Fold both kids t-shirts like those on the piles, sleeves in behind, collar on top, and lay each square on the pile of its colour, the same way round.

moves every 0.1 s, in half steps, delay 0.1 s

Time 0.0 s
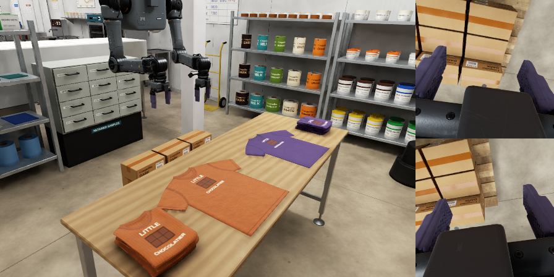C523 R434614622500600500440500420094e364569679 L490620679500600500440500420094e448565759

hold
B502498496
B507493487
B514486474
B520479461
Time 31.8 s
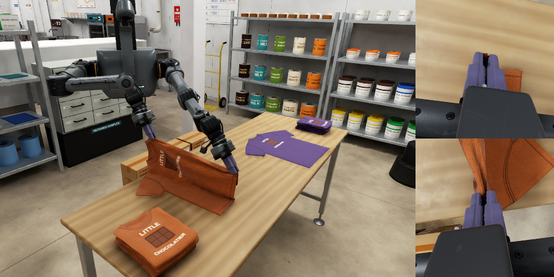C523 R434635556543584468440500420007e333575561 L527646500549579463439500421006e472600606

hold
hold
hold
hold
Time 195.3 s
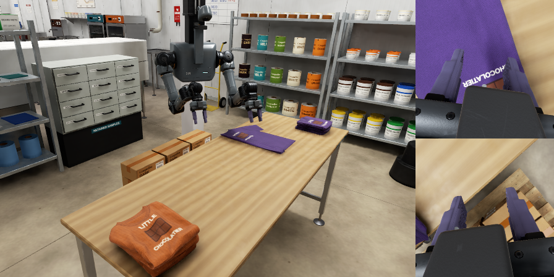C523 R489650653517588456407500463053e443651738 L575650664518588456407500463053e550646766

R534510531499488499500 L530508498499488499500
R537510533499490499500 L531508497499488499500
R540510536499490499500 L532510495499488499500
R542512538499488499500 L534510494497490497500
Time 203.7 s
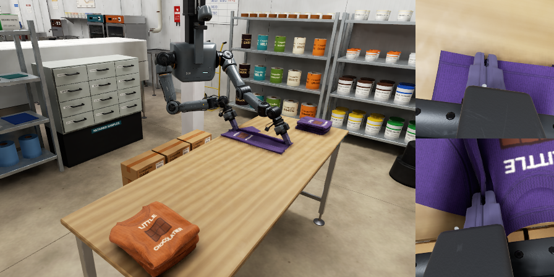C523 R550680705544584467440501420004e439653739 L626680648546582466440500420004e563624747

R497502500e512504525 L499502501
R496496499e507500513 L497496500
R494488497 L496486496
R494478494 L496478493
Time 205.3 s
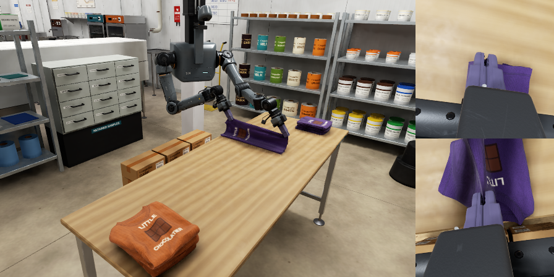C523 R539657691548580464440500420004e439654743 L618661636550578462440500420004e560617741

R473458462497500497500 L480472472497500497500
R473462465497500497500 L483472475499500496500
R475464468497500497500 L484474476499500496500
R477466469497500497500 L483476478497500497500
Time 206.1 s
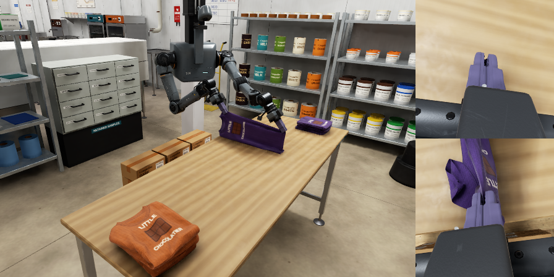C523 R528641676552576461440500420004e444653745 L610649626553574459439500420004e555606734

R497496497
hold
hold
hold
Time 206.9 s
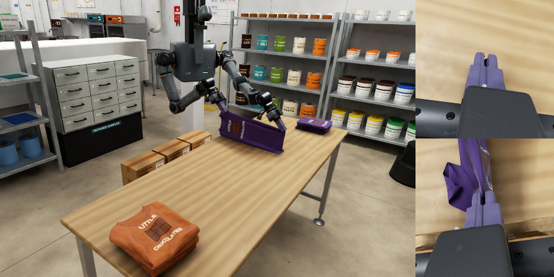C523 R527639675552576460440500420004e444652744 L609648625554573459439500421004e555605733

hold
hold
hold
hold
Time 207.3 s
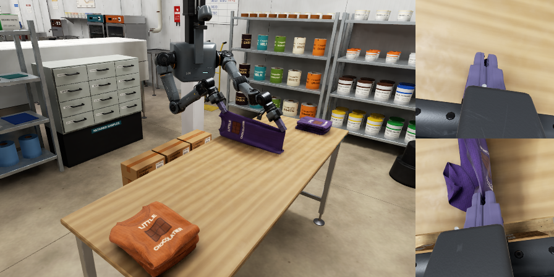C523 R527639675552576461440500420004e444652744 L609648625554573459439500421004e555605733

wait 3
R504502507499500501500 L506504506497500500500
R510506515497500503500 L513508513496500501500
R514510520496500501500 L517512520497500503500
R516510521496500501500 L516510518497500503500
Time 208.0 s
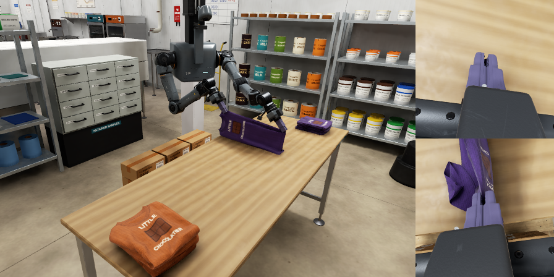C523 R528640677551576460440498420004e442653742 L610649626553573458439498421004e556609735

R514512520499500504500 L516510515497500503500
R514514520499500504500 L514512514496500504500
R516518521499500504500 L513514515497500506500
R515522522500500506500 L514518517497500506500
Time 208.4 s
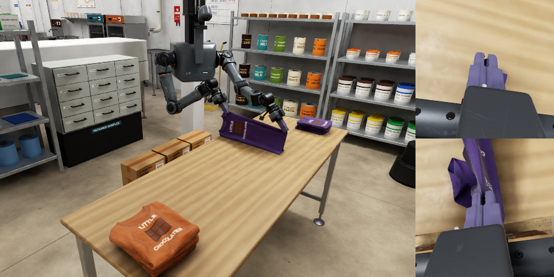C523 R531643681550576458440495420004e438652738 L614651630551574456439495421004e558615739

R515522522 L513518515497500506500
R516524524500500503500 L513518515497500506500
R516528524499500504500 L513518515497502506500
R516528521500500506500 L514520514497502506500
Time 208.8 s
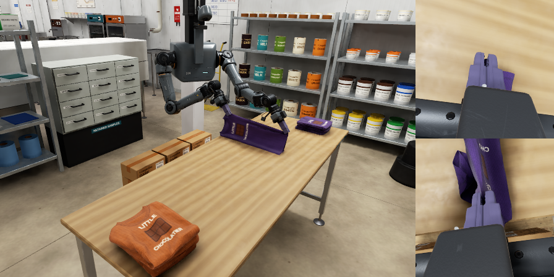C523 R535648686547577458440493421004e437652735 L617655633548575455440490421004e559619742

R517528522500500506500 L513520513496500507500
R519530524499500504500 L512520514496500507500
R516532521499500504500 L512522514497500506500
R515532522501500504500 L512524514497500506500
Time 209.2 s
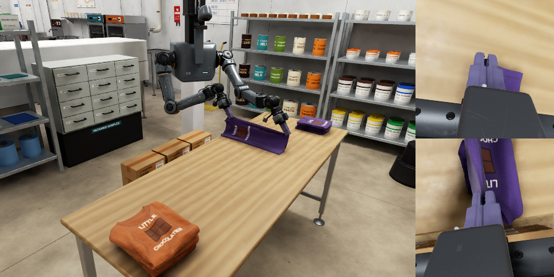C523 R539655691544579457440490421004e436650731 L619660637544577453440485421004e560623745

R516532524501500504500 L512522514497500506500
R517532522499500504500 L512522514497502506500
R516530521499500504500 L510520513497502506500
R513528518499500504500 L510520513497500506500
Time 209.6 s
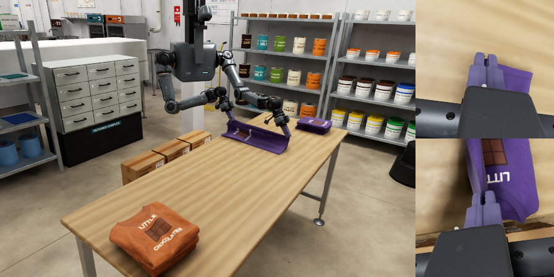C523 R543662696541580457440488421004e437650730 L622665640540578451440481422004e560626747

R513528518500500506500 L510520513497500506500
R513526518 L509518511497500506500
R513524518499500504500 L509516511497500506500
R512522517499500504500 L509518511497500506500
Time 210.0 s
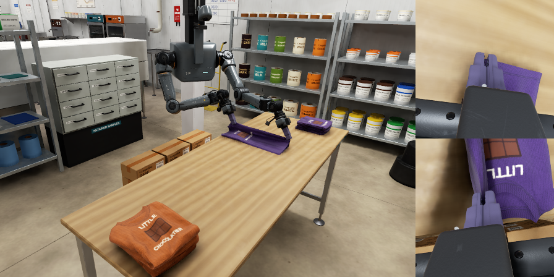C523 R546668700538581457440486421004e439649729 L624669643536578449441477423004e560628749

R510520513500500506500 L509516511497500506500
R507516513 L507514510497502506500
R507514513500500503500 L509512508496500504500
R509512511497500503500 L507512510496500504500
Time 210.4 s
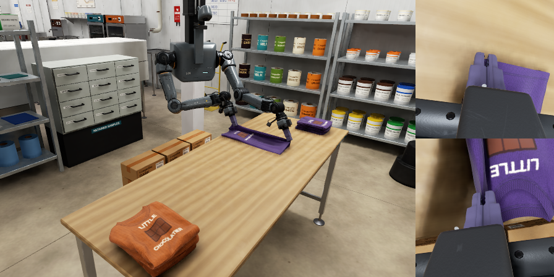C523 R548673703536582456441484421004e441648729 L626673645532579448442473423004e560629750

R507510510 L507510510496500504500
R507510510499500501500 L509510508496500501500
R506512508499500501500 L506512508496500501500
R504510507497500503500 L504510507497500503500
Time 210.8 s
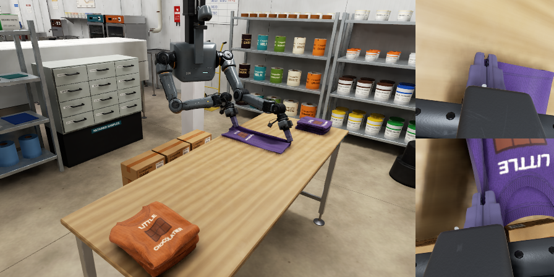C523 R550675705534582455441482422004e443647728 L628675647531578445442469424004e560631752

R504506507 L504508507497500503500
R504504504499500501500 L504506504496500501500
R503504503 L503504503
L501500501499500501500
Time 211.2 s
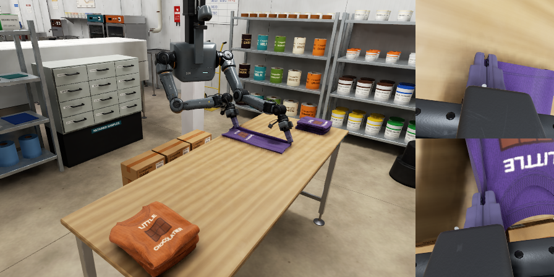C523 R551677707533582454441480422004e445646728 L629677649529577443443466425004e559632753

hold
hold
hold
hold
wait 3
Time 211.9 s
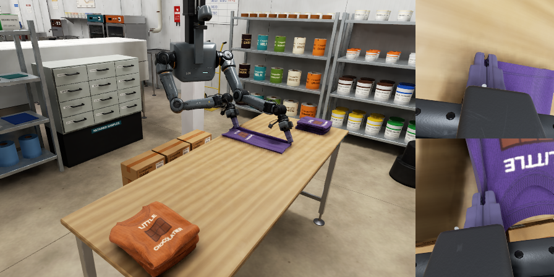C523 R551677707533582454441480422004e445646728 L629677649529577443443466425004e559632753

hold
hold
hold
hold
hold
R500500500500500500510 L500500500500500500510
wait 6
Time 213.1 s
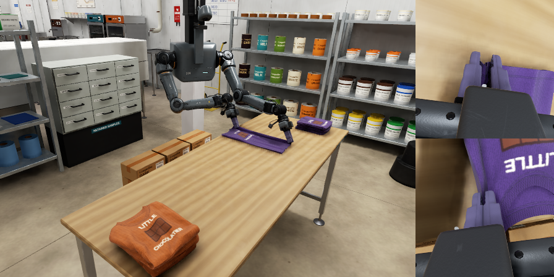C523 R551677707533582454441480422010e445646728 L629677649529577443443466425014e559632753

hold
R500500500500500500507 L500502500500500500507
R501500501
R503500506501500496507 L501500504500500500507
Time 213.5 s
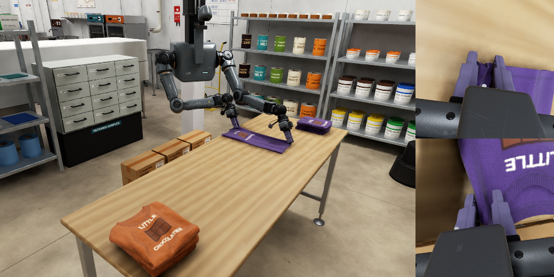C523 R551677707533582454441480422021e445646728 L629677649529577443443466425021e559632753

R506498508504500493500 L503498511
R507500510506500494500 L503500514500500500503
R509500511506500494500 L504500513
R509498511506500494505 L507496513501500499500
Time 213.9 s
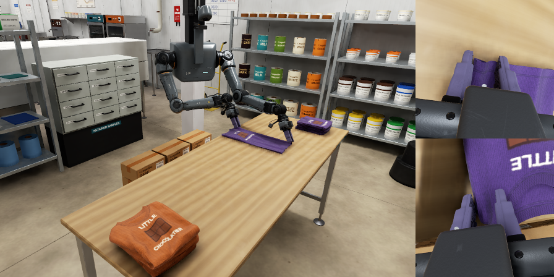C523 R552677709537582456440485421028e445647730 L630677651529577443443466425031e559634754

R509494511506500494500 L510496513503500497500
R509492514506500494500 L509494514503500497504
R509490511504500493500 L507490513
R507488507506500491506 L504488510503500500504
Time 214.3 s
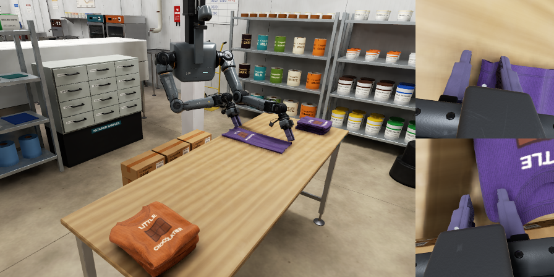C523 R555676712540582460440491421033e445649734 L631676654530577444443468425035e559635756

R503482503506498494500 L502480507506500497500
R497474497504498499504 L499474507508500494504
R494464492504500499500 L494464509508500494500
R491454489503500497503 L489454509508500494504
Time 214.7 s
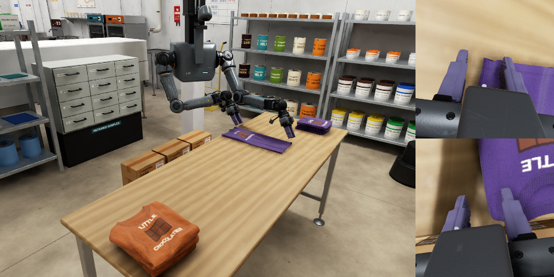C523 R555671712544582463440496420043e444650736 L632671656532579448442473423043e560636757

R488450486503500497500 L486450509510500493500
R487448482501502499504 L487448510510500493503
R490450485501500499500 L487452510508500494500
R493458487503500497500 L489458509508500494500
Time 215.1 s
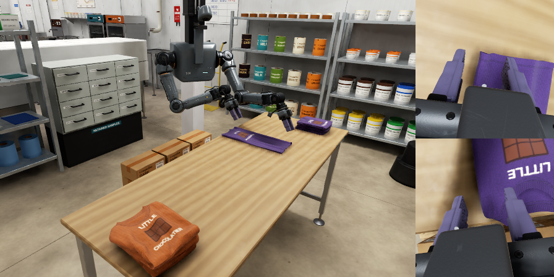C523 R552661709545582464440498420050e445649735 L629661658536580453441481422050e562636758

R494474492 L493474507507500496500
R497490497 L497490503503500497500
hold
hold
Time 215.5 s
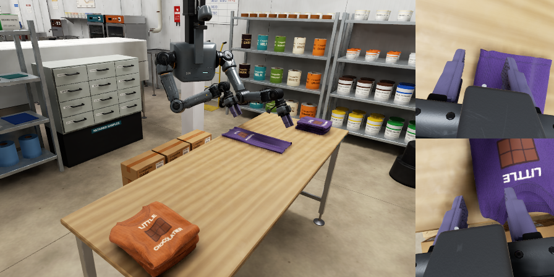C523 R551655707546582465440500420050e446649735 L627655659539581456440486421050e565635759

hold
R499500496
R498498484499498504500
R494496466496496507500
R489492442493492510500
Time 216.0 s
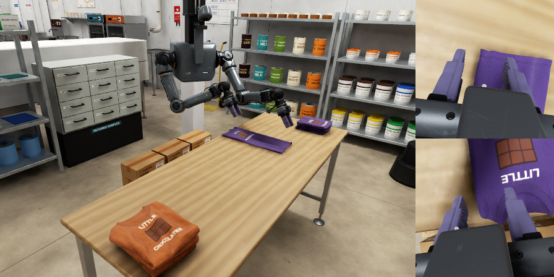C523 R551655706545582465440499420050e446649735 L627655659539581456440486421050e565635759

R483490422490488516500
R476488407489486520500
R467488396492484523500
R456490390495478526500
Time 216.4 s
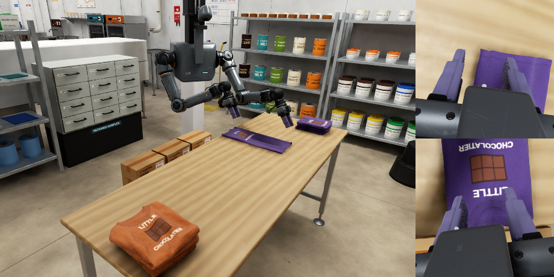C523 R547653689539585463448487416050e449647733 L627655659539581456440486421050e565635759

R446494389496474527500
R439498394499472527500
R436502402502468524500
R434506413507464521500
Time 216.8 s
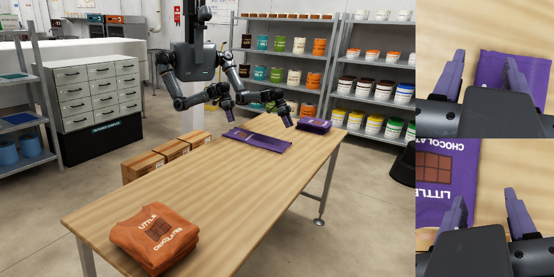C523 R537651668529590467466477409050e453642728 L627655659539581456440486421050e565635759

R434512428510462518500
R438516443512460514500
R444520457511460508500
R451520470513462504500 L500500500
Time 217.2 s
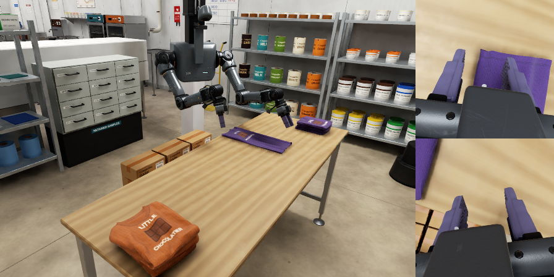C523 R521654648522596483501482402050e458637724 L627655659539581456440486421050e565635759

R460520481511466503500
R470518488508470500500
R479514493507476498500
R486510497506482497500
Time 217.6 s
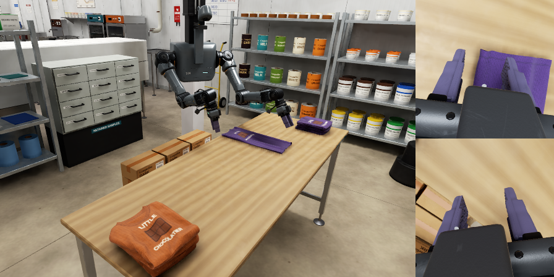C523 R511658644524597497528491404050e460634721 L627655659539581456440486421050e565635759

R491506497504490499500
hold
R500500500
hold
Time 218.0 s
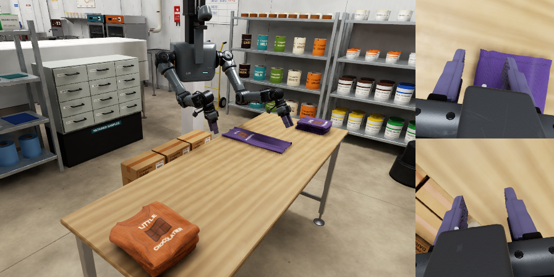C523 R509660643525597503536493407050e461632720 L627655659539581456440486421050e565635759

hold
L487500499504514499500
R500500500500500500503 L473500499507528496503
L465502499508534494500
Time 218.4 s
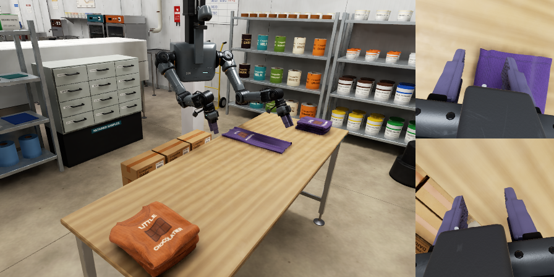C523 R509660643525597503536493407050e461632720 L626655659537581456436488424050e564636759

L462504499510534496500
L460504498510534496500
L458504498508532494500
L453504497508532494500
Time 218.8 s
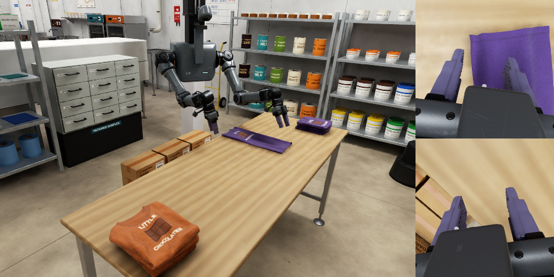C523 R509660643525597503536493407053e461633720 L619655659530583453421494440053e560638760

L452502498510534496500
L452502498510534496500
R500500500500500500503 L449504498510532496503
R500500500 L448504499510532496500
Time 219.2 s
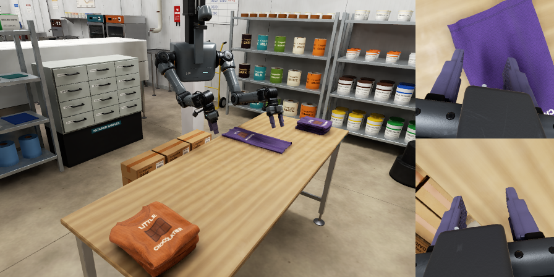C523 R509660643525597503536493407053e461632720 L607656659520586452406502465053e555640760

L446504498508534494500
L445504497507534496500
R500500500500500500504 L445504497508532497503
L445504497510532496500
